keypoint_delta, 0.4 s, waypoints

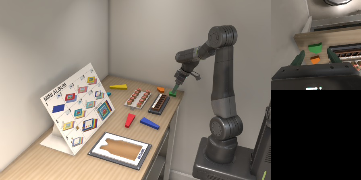R 290 860 1593, -30 95 12, -38 -1 -92, 79. Base. Camera 906, 2 48 87, 100 -5 0

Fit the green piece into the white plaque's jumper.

R493524505499500500503501499 B500500500
